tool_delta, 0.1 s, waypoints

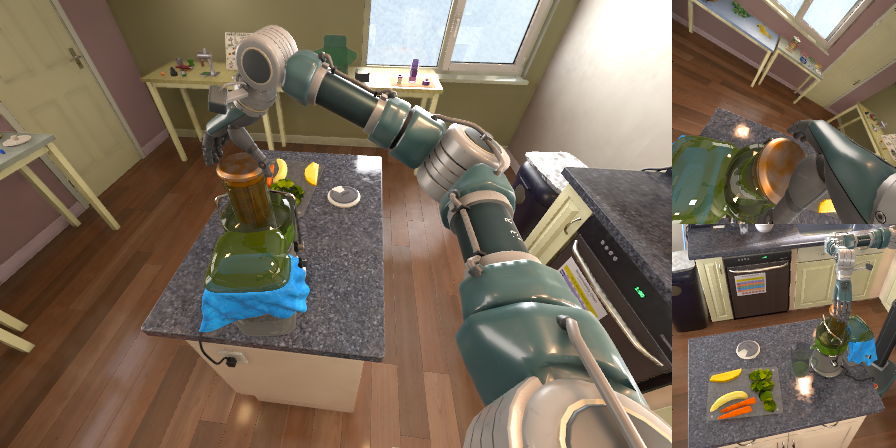R -196 307 465, 2 100 -2, -93 3 37, 96, tips 15 -21 118, 21 115 119, 4 115 120, -12 116 117, -28 112 97. Base. Head -28 45. Camera 724, 0 71 71, 100 0 0

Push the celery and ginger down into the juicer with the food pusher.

R502500471t500500500i500500499m500501500r499499501l500501499 B500500500 E498500
